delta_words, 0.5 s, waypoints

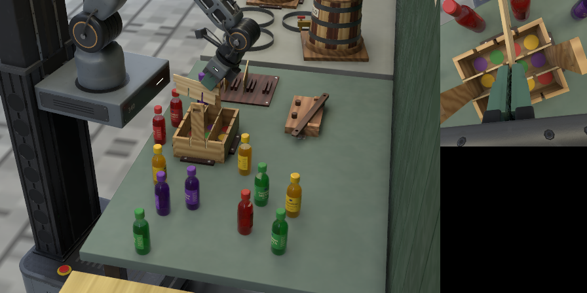R -35 812 1507, -47 85 25, 46 0 89, 2. Base. Camera 993, 0 56 83, 100 1 0

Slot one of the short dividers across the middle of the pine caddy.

R right 35 down 38 near 31 ccw 14 close 2 B500500500
